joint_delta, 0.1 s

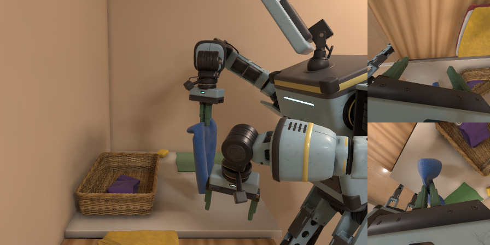R joints 143 19 -109 95 -61 82 28, 466 -63 1108, 0 -1 -100, 64 -76 1, 8. L joints 106 55 -89 96 -76 78 100, 498 261 954, -7 -33 -94, 88 -46 10, 98. Torso joints 449. Base. Camera 790 909 1337, -24 -94 -22, -97 24 3

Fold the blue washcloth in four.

R517455470469531470691498 L501502501497501502496500 T499 B500500500
